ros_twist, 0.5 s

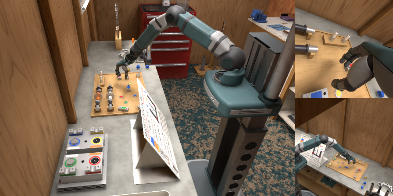R 571 -447 97, -1 1 -100, 74 -68 -1, 46, tips 15 16 124, 24 77 125, 7 77 125. Base. Camera 533 873 846, -8 -81 -58, -100 9 2

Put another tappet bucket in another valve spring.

twist: {linear: {x: -0.071, y: -0.187, z: -0.030}, angular: {x: 0.00, y: 0.00, z: -0.26}}
gripper: {position: 0.046}
thumb: {thumb_x: 0.000, thumb_y: 0.000, thumb_z: 0.000}
index: {index_x: 0.000, index_y: 0.000, index_z: 0.000}
middle: {middle_x: 0.000, middle_y: 0.000, middle_z: 0.000}
cmd_vel: {linear: {x: 0.000, y: 0.000}, angular: {z: 0.000}}
